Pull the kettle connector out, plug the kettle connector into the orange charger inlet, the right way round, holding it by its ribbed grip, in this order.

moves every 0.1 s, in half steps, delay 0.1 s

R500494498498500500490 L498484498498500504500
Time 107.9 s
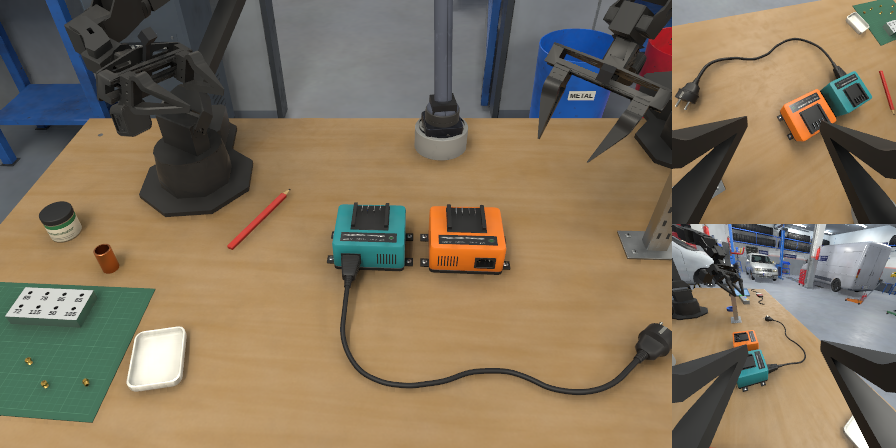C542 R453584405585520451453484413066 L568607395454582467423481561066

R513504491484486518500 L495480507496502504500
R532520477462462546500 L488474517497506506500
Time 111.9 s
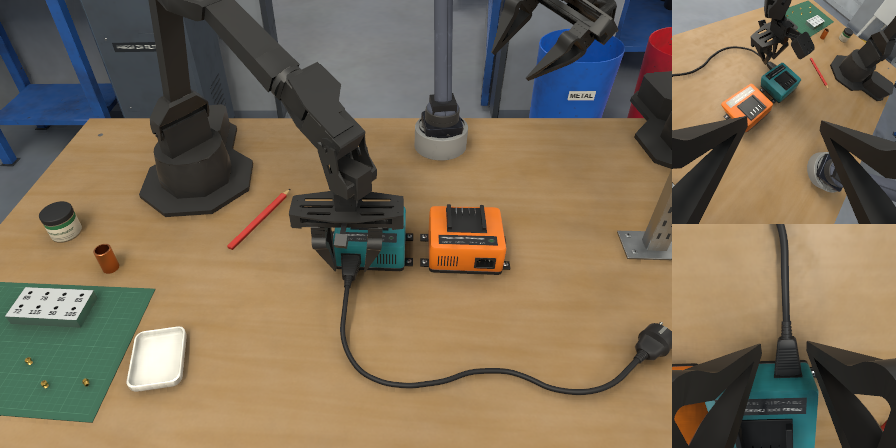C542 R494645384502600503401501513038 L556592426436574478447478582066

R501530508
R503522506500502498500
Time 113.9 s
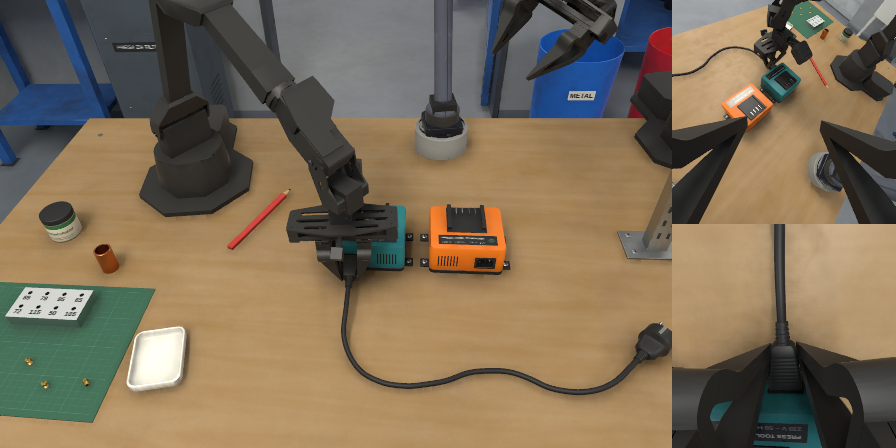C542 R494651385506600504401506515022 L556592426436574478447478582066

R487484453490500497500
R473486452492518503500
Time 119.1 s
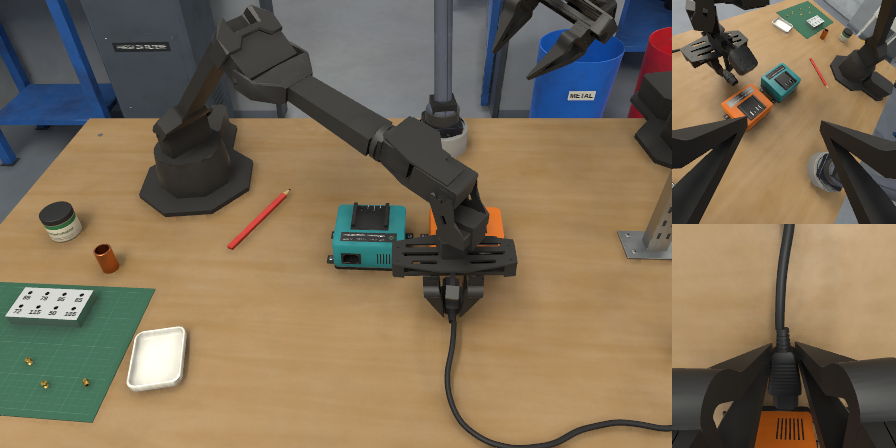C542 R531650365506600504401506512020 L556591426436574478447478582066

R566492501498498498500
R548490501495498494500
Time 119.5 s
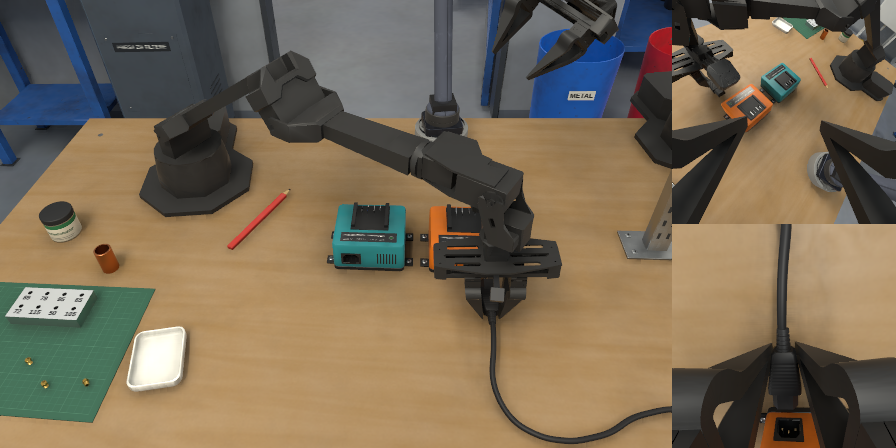C542 R542651365506600504401506512020 L556591426436574478447478582066

R509446513
R503442514
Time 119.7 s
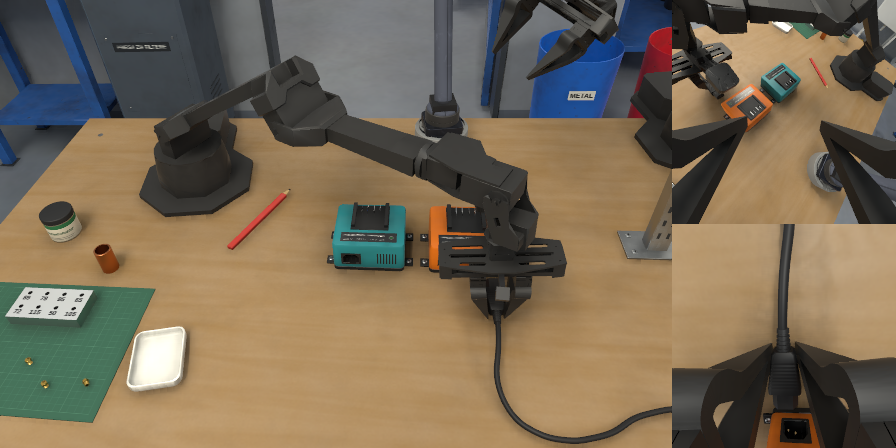C542 R544651366507600503401507511020 L556591426436574478447478582066

R505434508493500491500
R510426499
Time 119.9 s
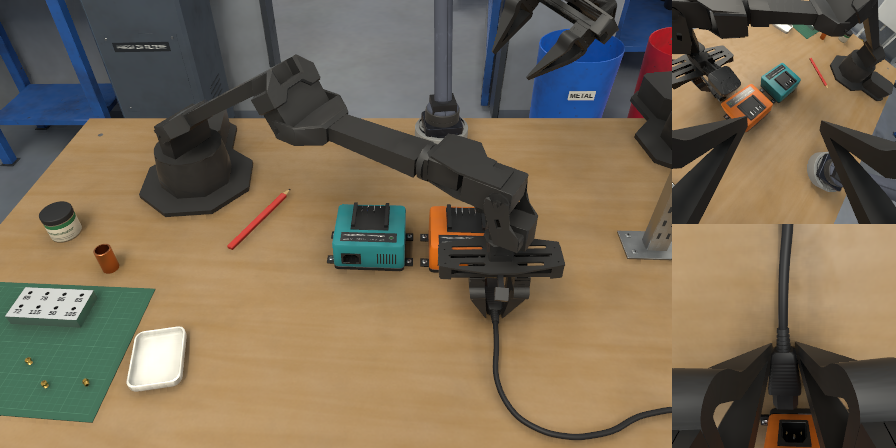C542 R543653367505600505401504511020 L556591426436574478447478582066

hold
hold
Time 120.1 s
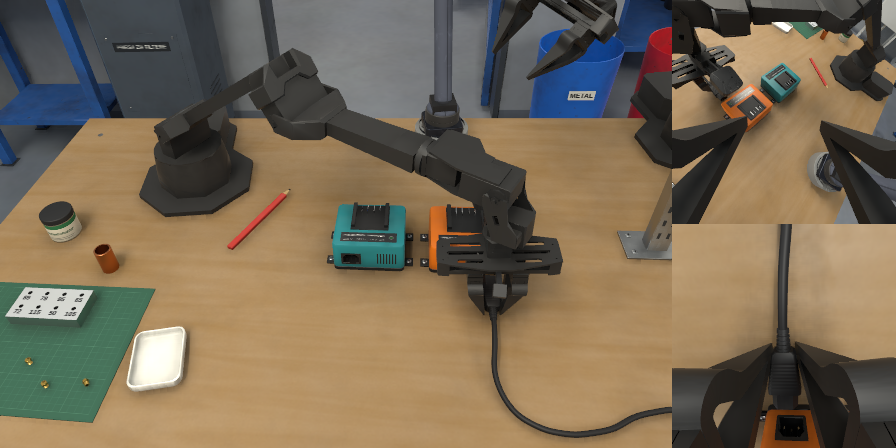C542 R543652368505600505401505511020 L556591426436574478447478582066

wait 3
R512436501
R511434509493498491500
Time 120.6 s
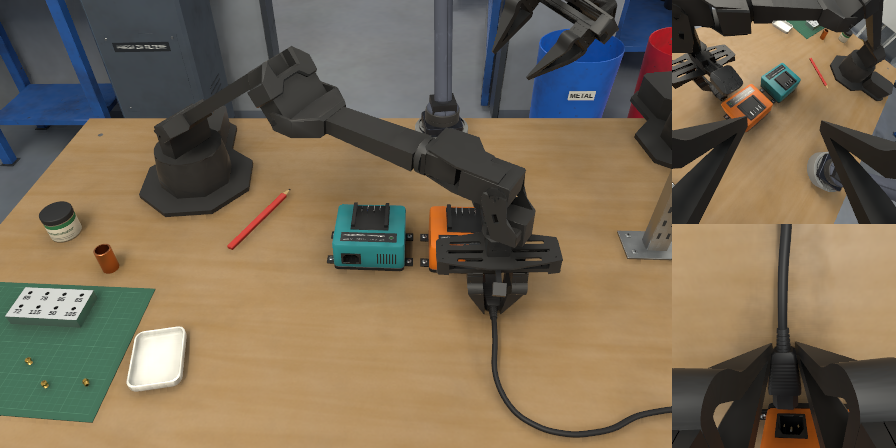C542 R543652368506600504401505511020 L556591426436574478447478582066

R510432515
R510430517
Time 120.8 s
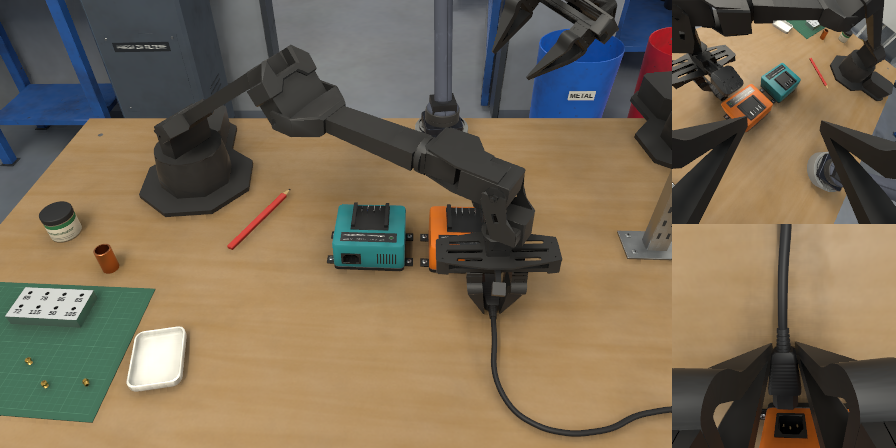C542 R542652368505600505401505511020 L556591426436574478447478582066

R510430517493498489500
R510432517
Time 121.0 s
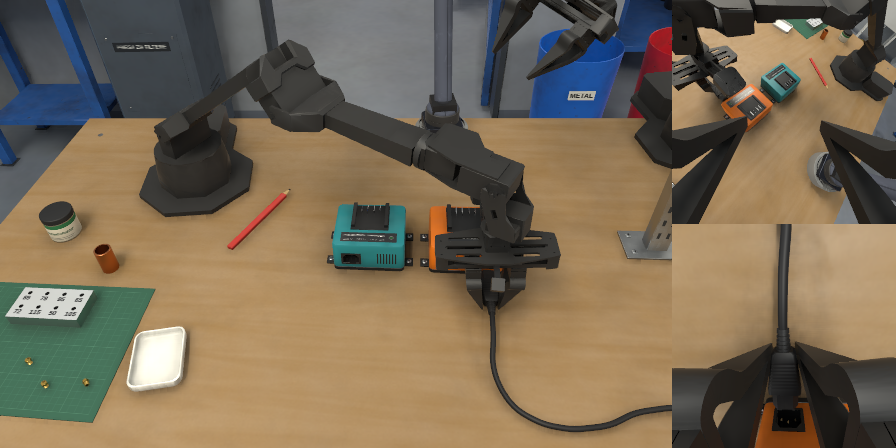C542 R542651370505600505401505511020 L556591426436574478447478582066

R511434513493498491500
hold
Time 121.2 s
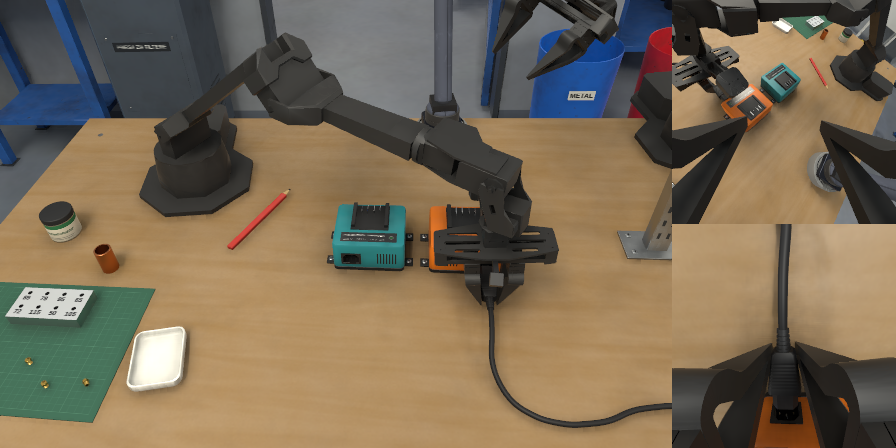C542 R542651372505600505401505510020 L556591426436574478447478582066

hold
hold
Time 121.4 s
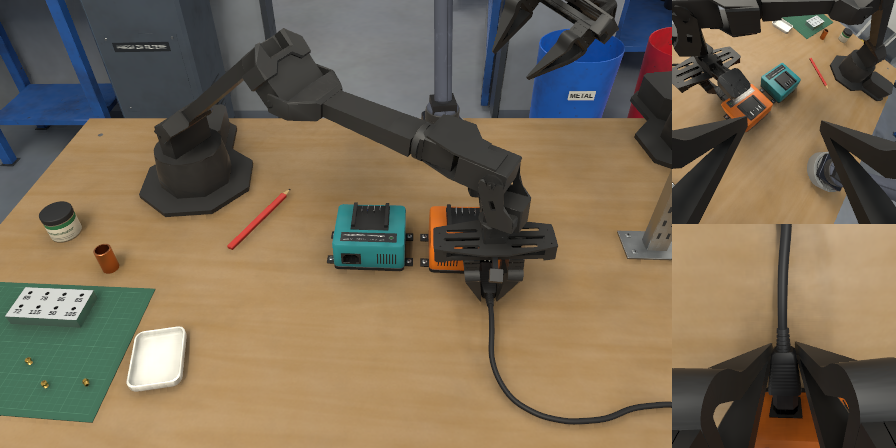C542 R542651373505600505401505510020 L556591426436574478447478582066

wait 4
R508438499
R508440503
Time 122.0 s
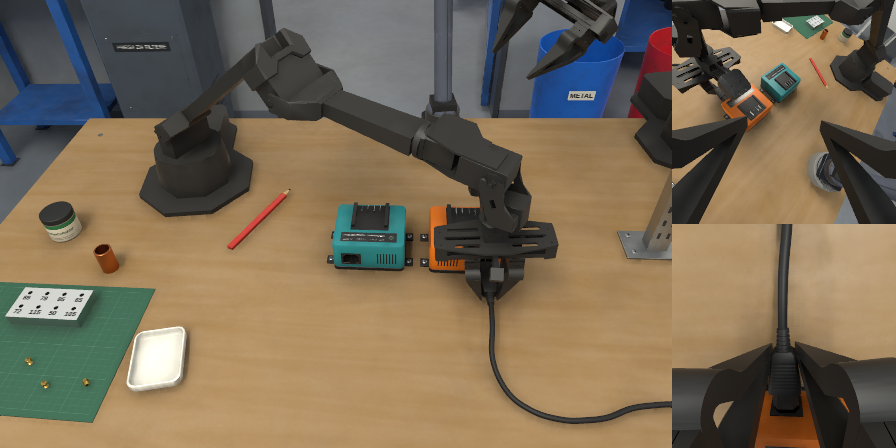C542 R542650373505600505401505510020 L556591426436574478447478582066

R511440507
R518440516493498489500
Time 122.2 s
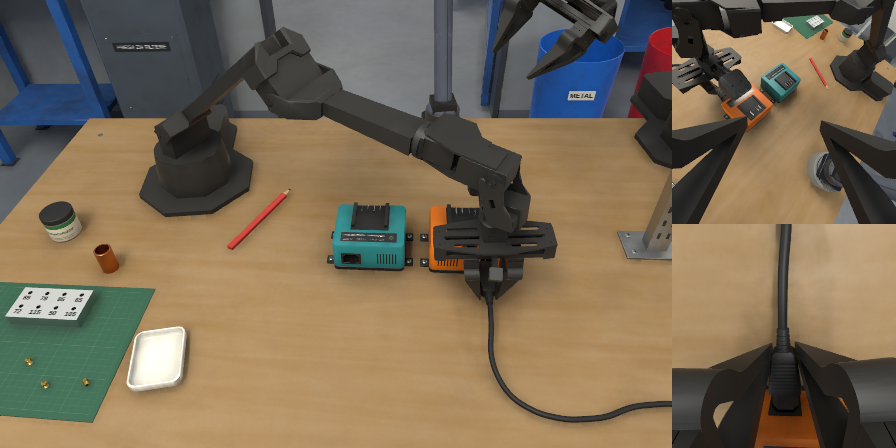C542 R542651373505600505401504510020 L556591426436574478447478582066

R523440528495496488500
R528440541497494488500
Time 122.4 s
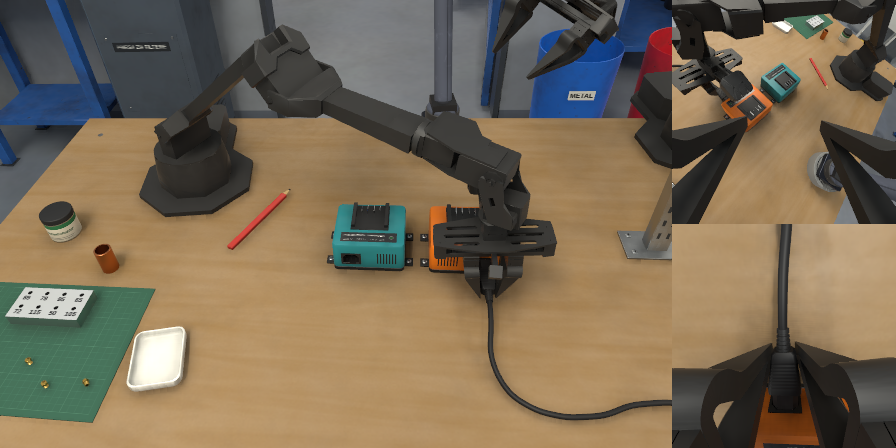C542 R542651375505600505401504510020 L556591426436574478447478582066

R534440553499492490500
R536442555499490490500
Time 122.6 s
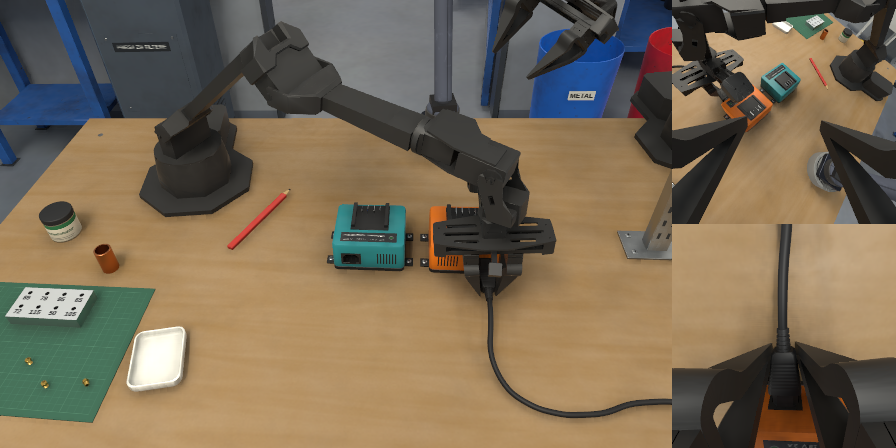C542 R542651375505600505401504510020 L556591426436574478447478582066

hold
hold
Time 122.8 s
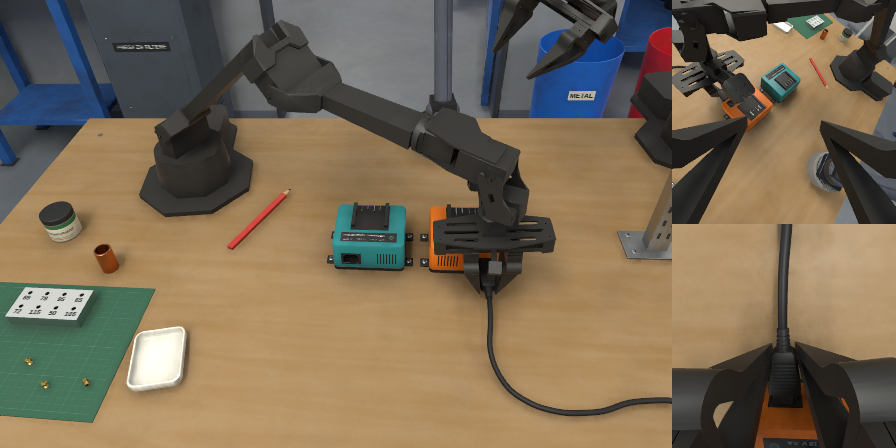C542 R542651376505600505401504510020 L556591426436574478447478582066

hold
R565440590500472482500
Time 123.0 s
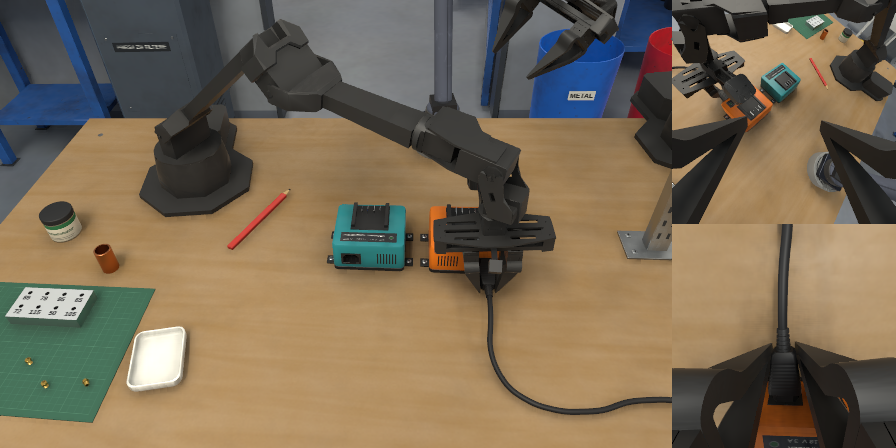C542 R542651376504600505401504510020 L556591426436574478447478582066

R587440624502462480500
R564444614507480489500
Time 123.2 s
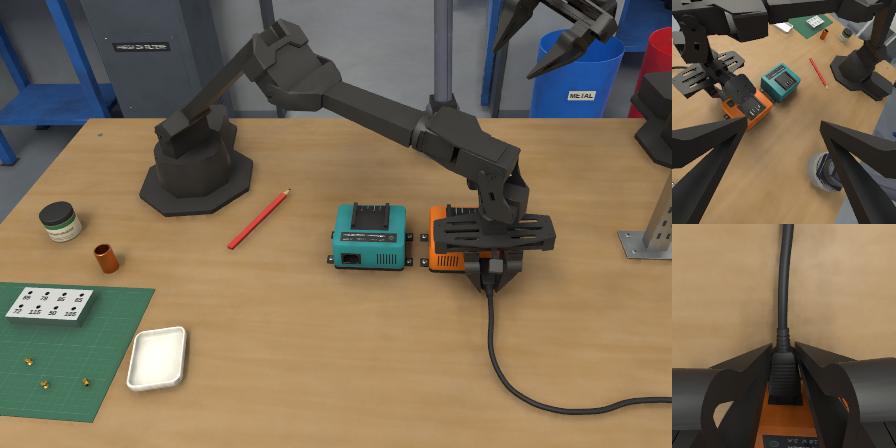C542 R543651377505600504400505507020 L556591426436574478447478582066

R540448600510504499500
R560446613507488491500
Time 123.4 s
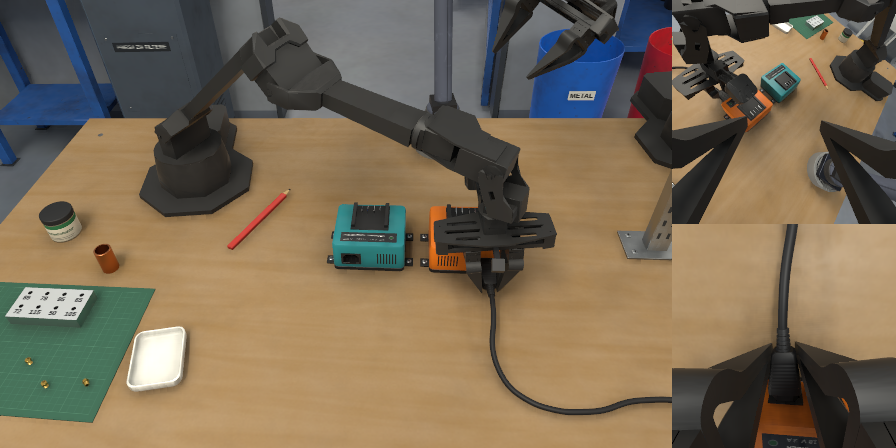C542 R543651377505600504400505507020 L556591426436574478447478582066

R585442624504464481500
R568446610505472487500
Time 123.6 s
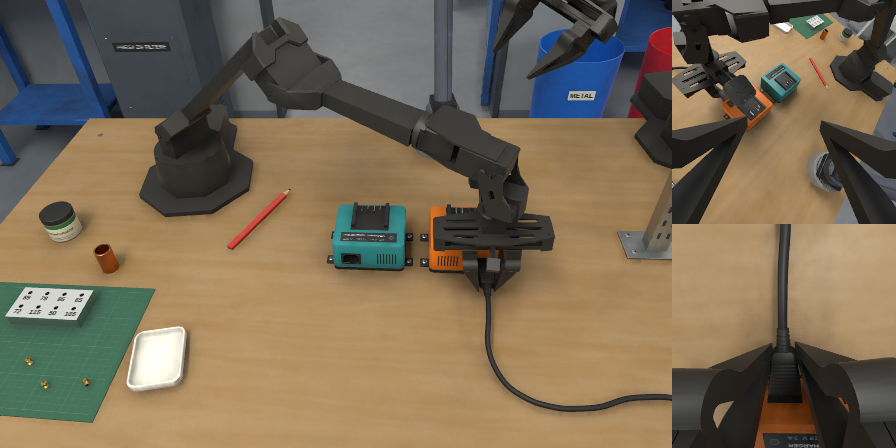C542 R542650377504600505401503512020 L556591426436574478447478582066

R544450598508492497500
R564446612507482491500
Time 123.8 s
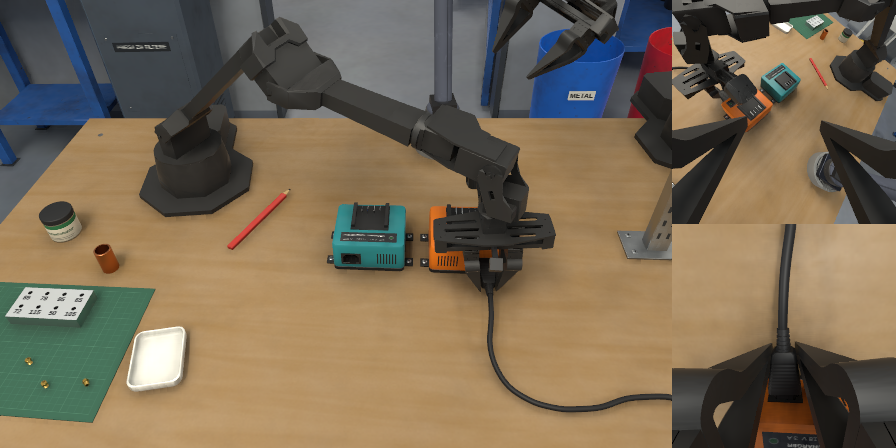C542 R543650377505600505400505509020 L556591426436574478447478582066

R587440624504462481500
R569442609505470487500
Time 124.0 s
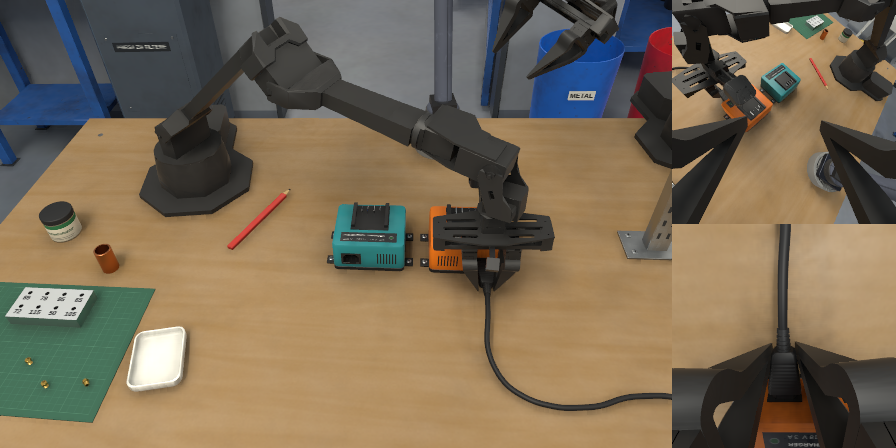C542 R542650377504600505401503513020 L556591426436574478447478582066

R546446596508490495500
R565444608505480489500
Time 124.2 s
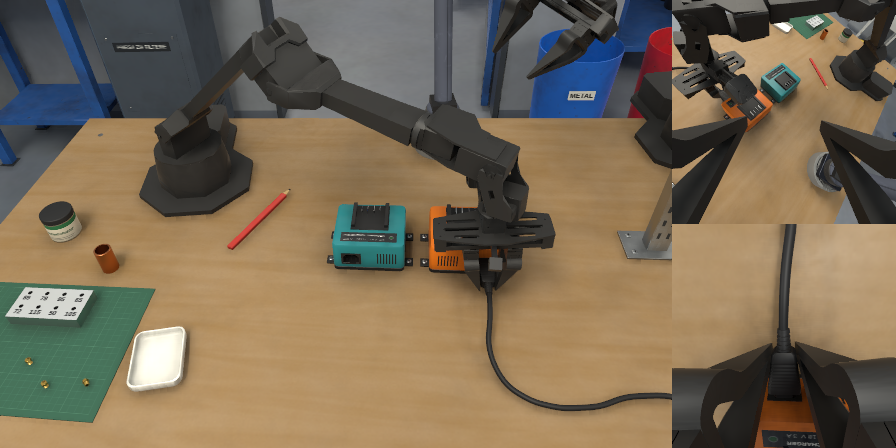C542 R542650377505600505400504509020 L556591426436574478447478582066

R587442622502460480500
R568448610505472487500
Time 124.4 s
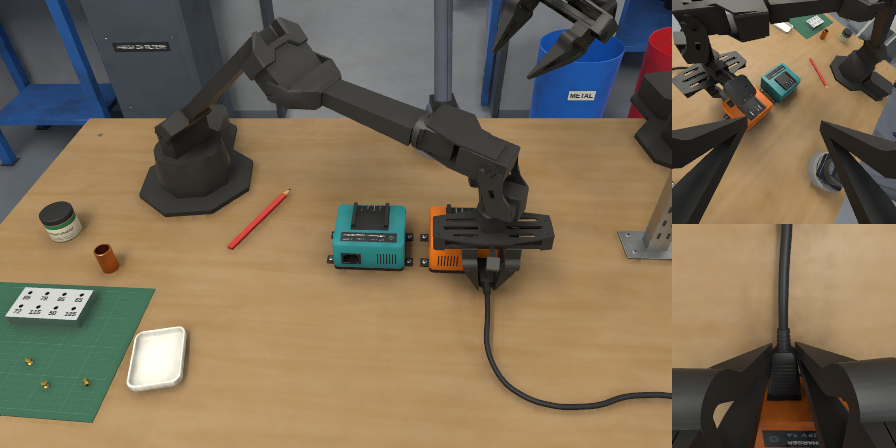C542 R542650377504600505401503512020 L556591426436574478447478582066

R546450598508492495500
R564446612505484489500
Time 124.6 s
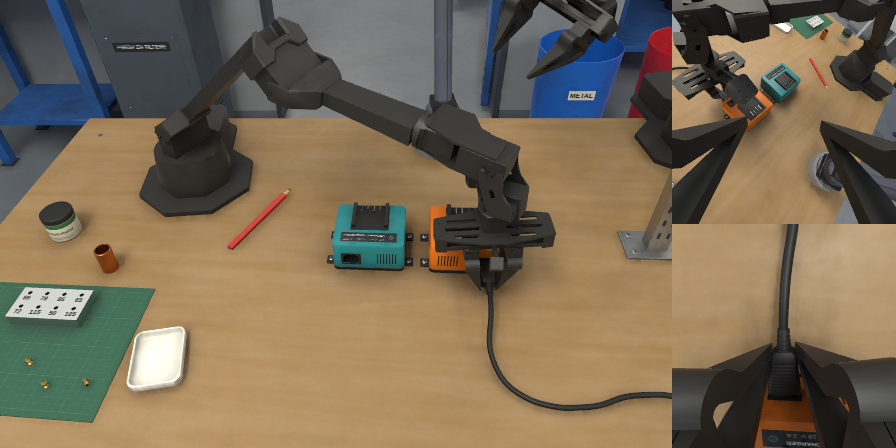C542 R543650377505600505400504508020 L556591426436574478447478582066

R587442626502464482500
R570448613505472487500
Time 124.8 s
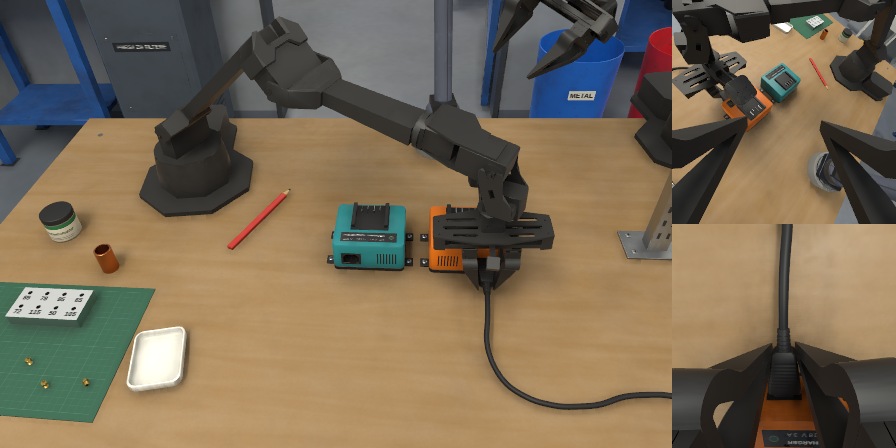C542 R542650378504600505401503512020 L556591426436574478447478582066

R547452602508492497500
R564448614505482489500
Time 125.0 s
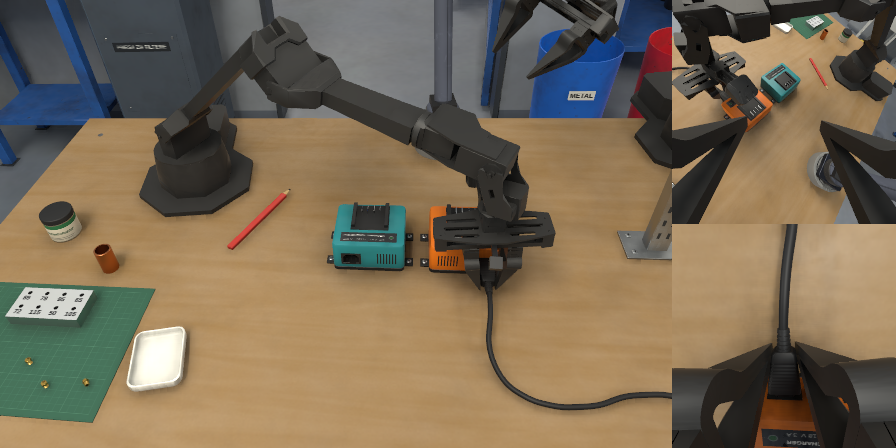C542 R542650378505600505400504508020 L556591426436574478447478582066

R587442626504462479500
R568446612505472487500
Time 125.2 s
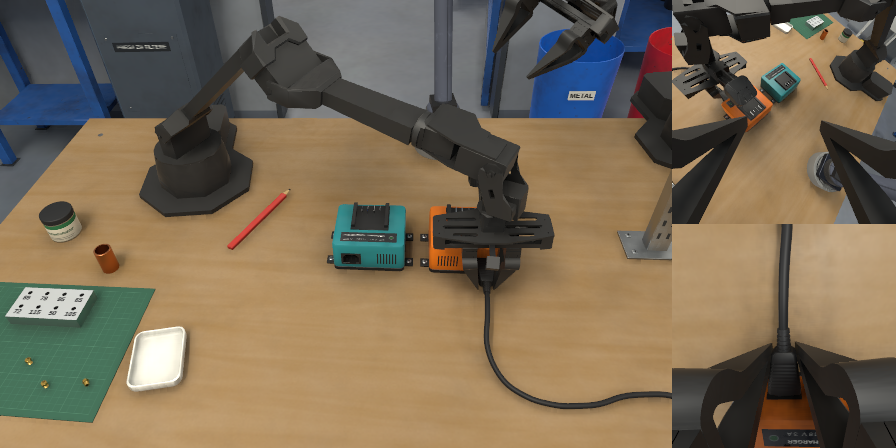C542 R542650378504600505401503512020 L556591426436574478447478582066

R546448598508492497500
R564444610505482491500
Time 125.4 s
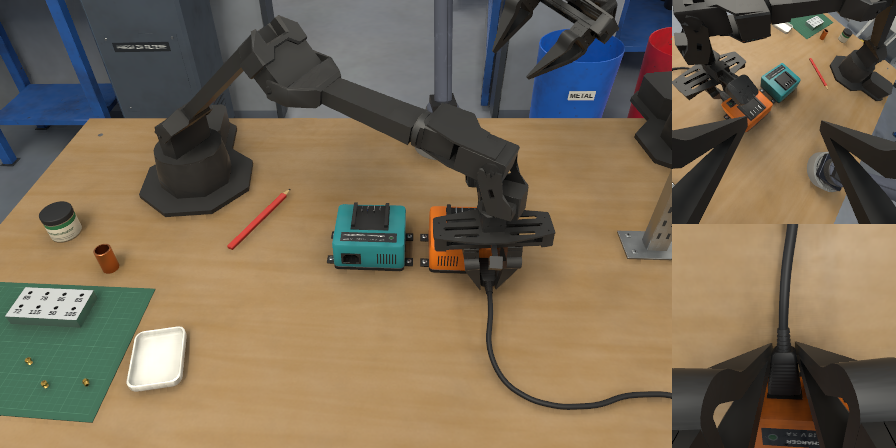C542 R543650378505600505400505508020 L556591426436574478447478582066

R587440624502460482500
R570444611505470487500
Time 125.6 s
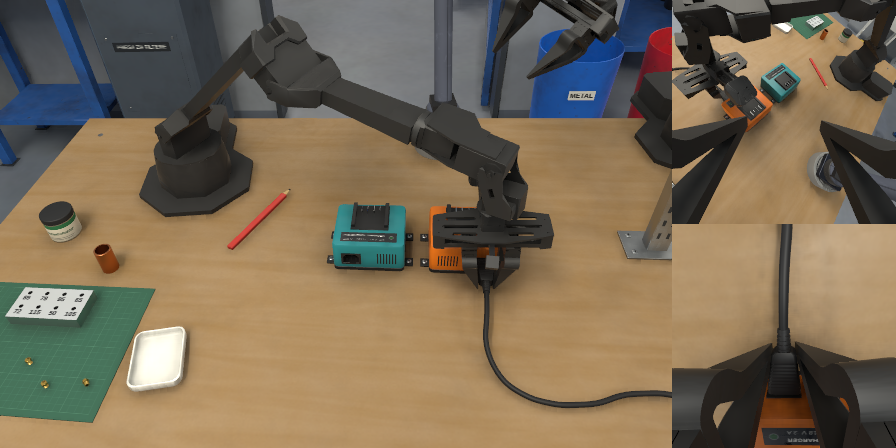C542 R542650378504600505401503513020 L556591426436574478447478582066

R542448592506494497500
R538448577504498496500
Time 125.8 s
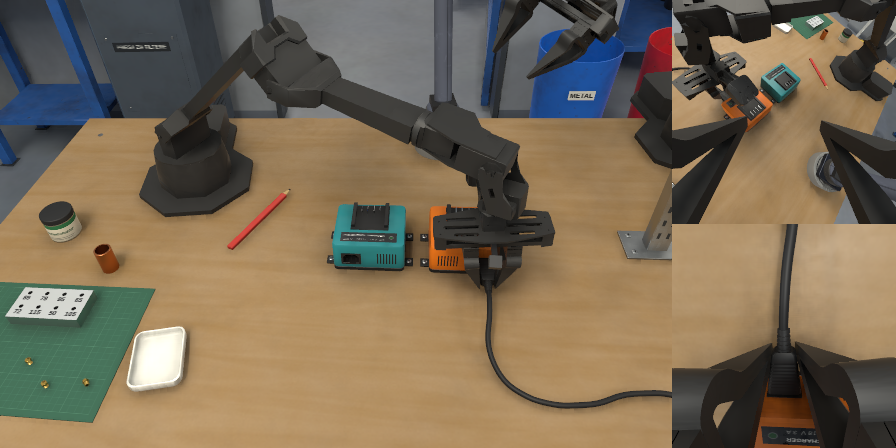C542 R542650378504600505400504509020 L556591426436574478447478582066

R545446562501488490500
R546446560501480486500
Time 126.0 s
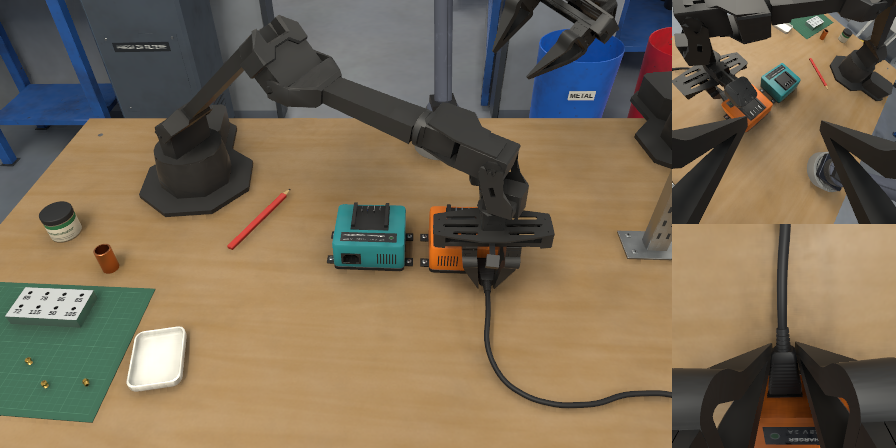C542 R542650378503600505401503514020 L556591426436574478447478582066

R546444558
hold
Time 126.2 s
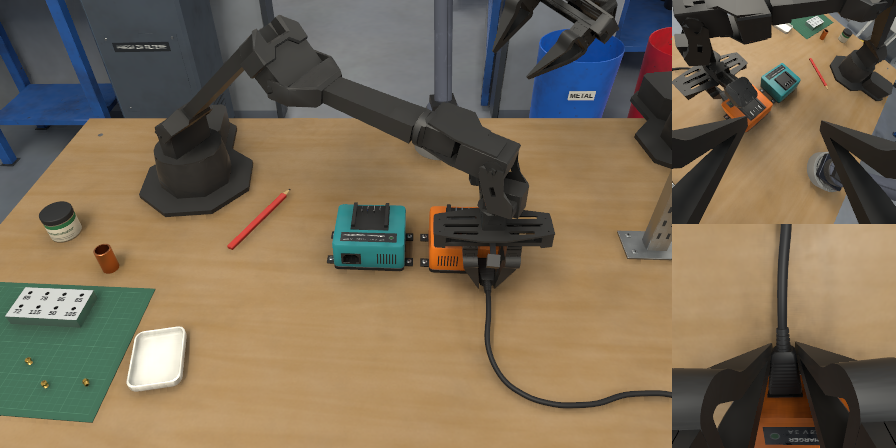C542 R542650378504600504401503512020 L556591426436574478447478582066

hold
R530452535501490490500
R515460511499494492500
R501468486497500494500
R486476465496504496500
R484478459494506497500
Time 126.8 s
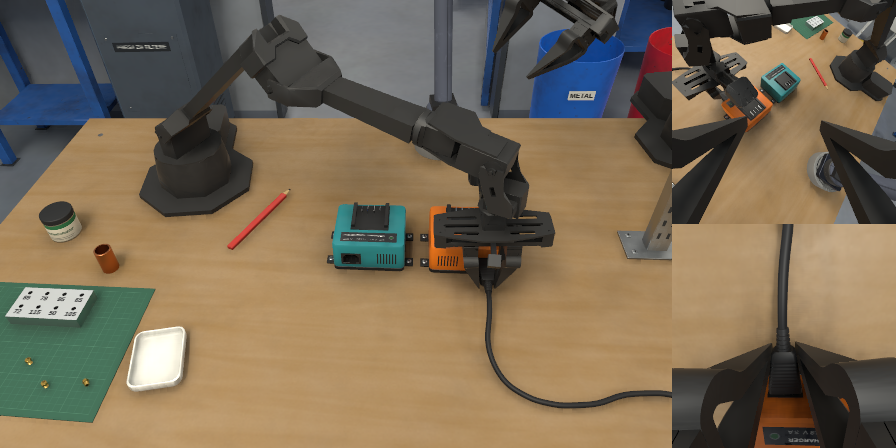C542 R543650378504600504401503511020 L556591426436574478447478582066

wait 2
R494468477496502496500
R505458489495500494520
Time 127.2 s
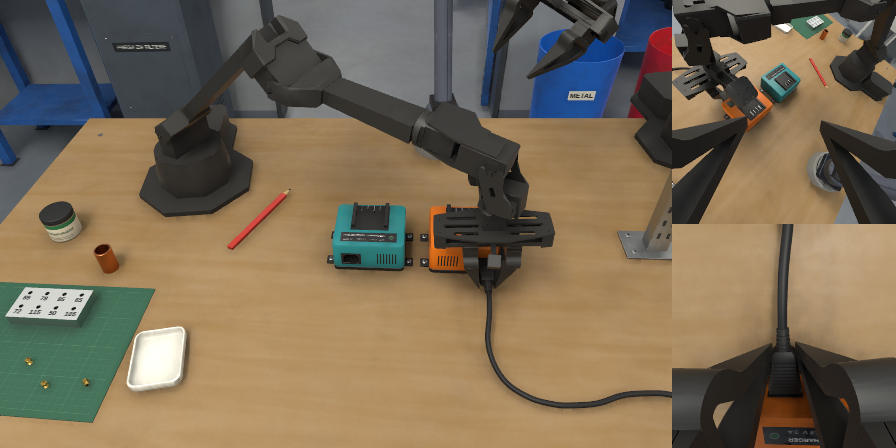C542 R543650378504600505401504511020 L556591426436574478447478582066

R507456493
R510458495495498492500
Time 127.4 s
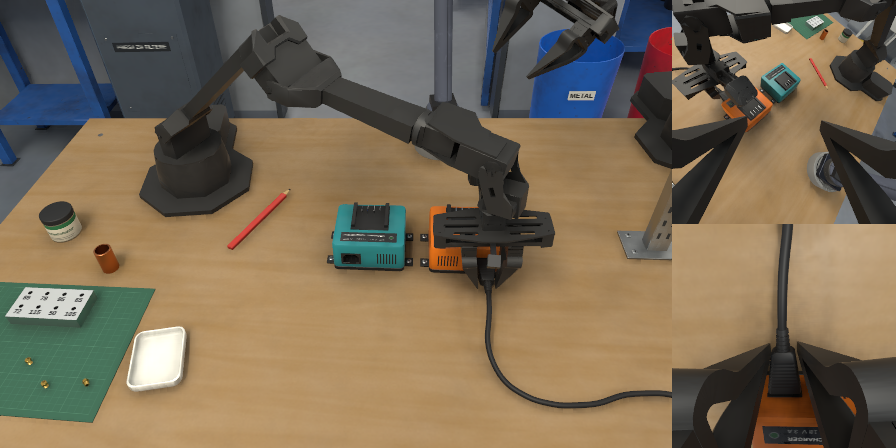C542 R542650378504600505401503511028 L556591426436574478447478582066

hold
R510462497495498492510
